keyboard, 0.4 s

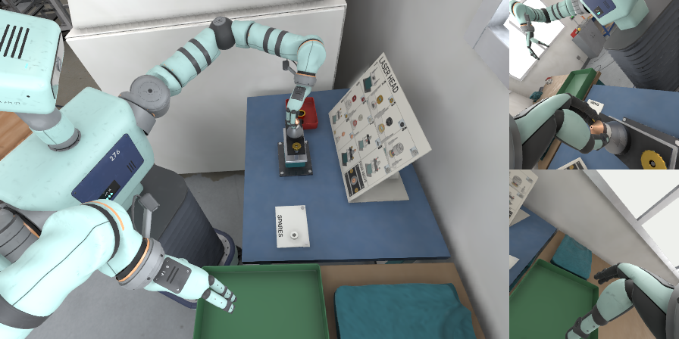R -134 449 84, 0 100 0, 91 0 -41, 81, tips 13 -10 103, 18 89 104, 3 90 105. L 59 600 599, 1 100 0, 43 -1 90, 21, tips 14 -22 104, 18 -55 105, 3 -56 105. Base. Camera 801, -9 82 57, 99 11 0

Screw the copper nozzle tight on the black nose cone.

L> d1 e48 x15 thumb 0 -1 0 index 0 1 0
